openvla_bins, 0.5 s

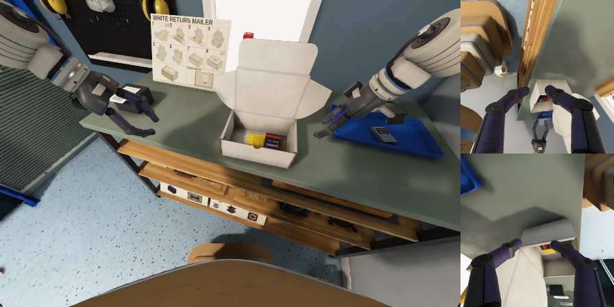R 263 -75 439, -25 36 90, -61 66 -44, 47, tips 0 -34 145, 0 30 145. L -206 -77 402, 51 41 75, -1 -87 49, 25, tips 0 21 146, 0 -20 146. Base. Head 0 52. Camera 434, 0 -62 -79

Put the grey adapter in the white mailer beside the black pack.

205 128 145 125 162 176 116 128 119 130 128 143 131 128 128 128 128 128 128 51 128 128 128 128 128 128 128 128 128 128 128
